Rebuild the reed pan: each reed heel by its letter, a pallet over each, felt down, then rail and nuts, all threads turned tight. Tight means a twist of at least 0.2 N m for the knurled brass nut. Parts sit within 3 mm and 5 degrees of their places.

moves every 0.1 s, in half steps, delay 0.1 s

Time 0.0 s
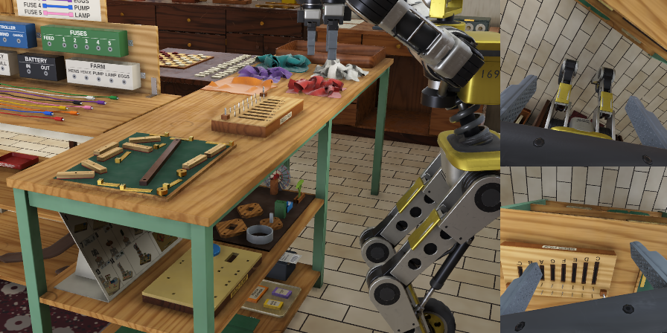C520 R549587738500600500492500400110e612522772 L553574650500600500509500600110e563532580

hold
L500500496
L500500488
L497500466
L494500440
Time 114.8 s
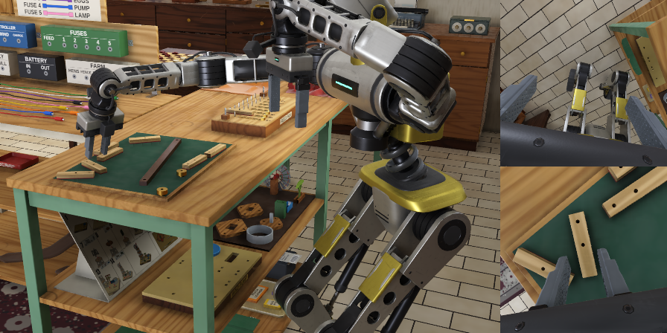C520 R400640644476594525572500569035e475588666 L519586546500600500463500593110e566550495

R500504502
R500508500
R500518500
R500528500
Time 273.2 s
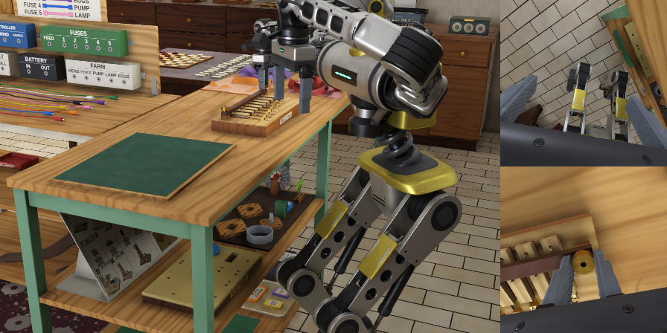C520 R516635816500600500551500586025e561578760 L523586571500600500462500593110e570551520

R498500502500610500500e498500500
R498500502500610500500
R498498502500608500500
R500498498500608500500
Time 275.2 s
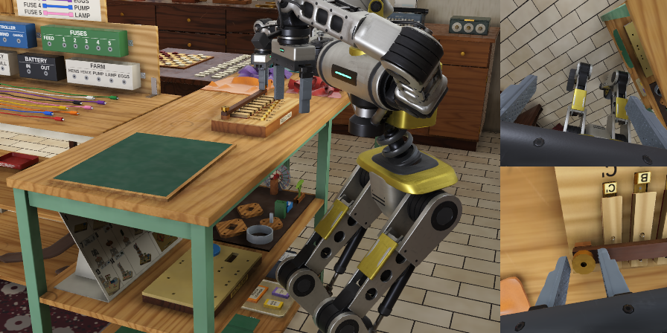C520 R516635816500600500471500404035e561575760 L523586571500600500462500593110e570550520

R500500500500492500500
R500500500500456500500
R500500500500414500500
R502500500500394500500
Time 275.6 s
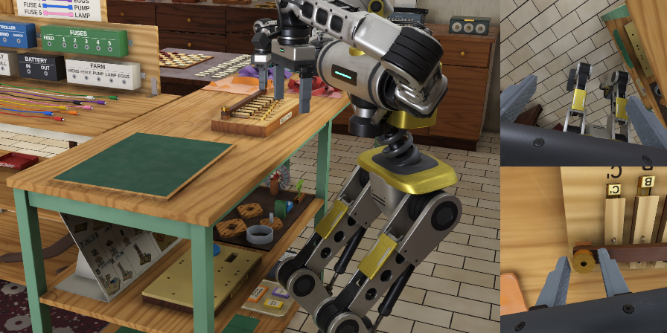C520 R516635816500600500493500400035e561575760 L523586571500600500462500593110e570550520

R502500500500390500500e502510502
R500500500500390500500
R498500500500390500500
R500500500500390500500
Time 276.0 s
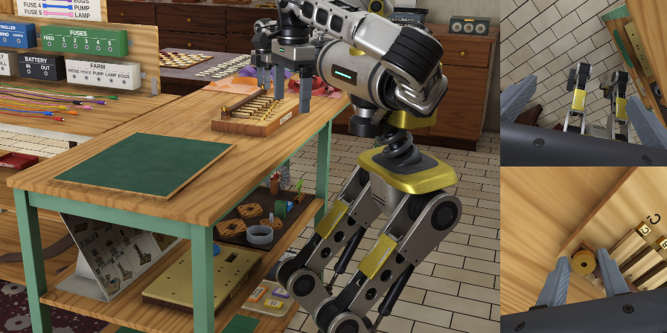C520 R516635816500600500560500420035e561576760 L523586571500600500462500593110e570550520

R500500500500390500500e498506502
R500500500500390500500
R500500500500390500500
R500500500500390500500
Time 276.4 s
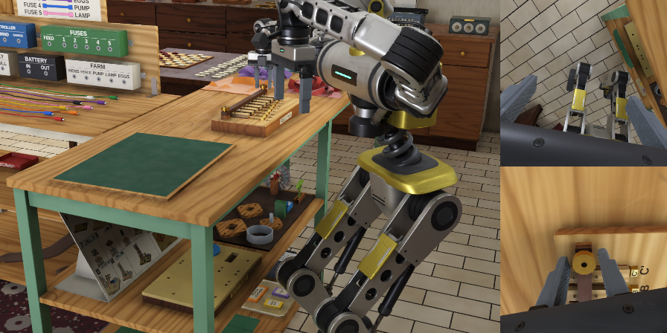C520 R516635816500600500599500489035e561577760 L523586571500600500462500593110e570550520

R500500500500390500500e504508498
R500500500500390500500
R500500500500390500500
R500500500500390500500
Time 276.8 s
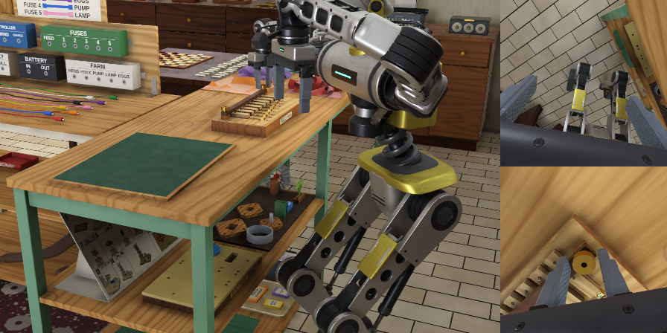C520 R516635816500600500576500565035e561578760 L523586571500600500462500593110e570550520

R500500500500390500500e504506498
R500500500500390500500
R500500500500390500500
R500500500500390500500
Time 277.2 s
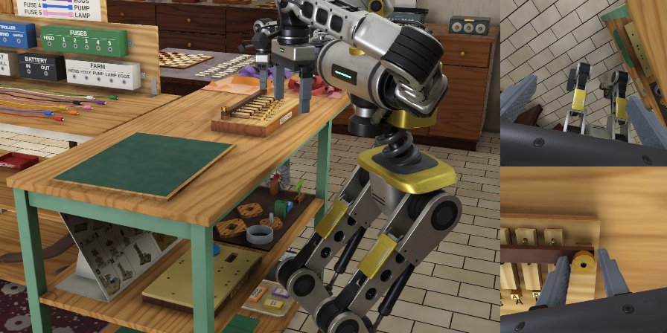C520 R516635816500600500495500600035e561578760 L523586571500600500462500593110e570550520

R500500500500390500500e498506502
R500500500500390500500
R500500500500390500500
R500500500500390500500
